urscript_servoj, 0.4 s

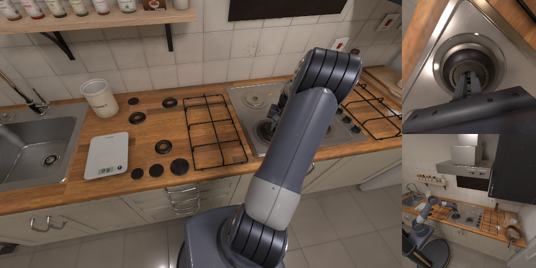R joints 35 49 75 0 56 0, 480 -299 36, -1 0 -100, 58 81 0, 11. Torso joints 566. Base. Head -10 52. Camera 15 139 675, 61 -11 -79, -17 -99 0
servoj([0.6189, 0.8548, 1.3121, -0.0008, 0.9817, 0.0041])
rq_move(229)
set_torso([0.566])
set_base([0.000, 0.000, 0.0000])
set_head([-0.1731, 0.9063])

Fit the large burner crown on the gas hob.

servoj([0.6190, 0.8689, 1.3116, -0.0008, 0.9676, 0.0041])
rq_move(223)
set_base([0.000, 0.000, -0.0001])
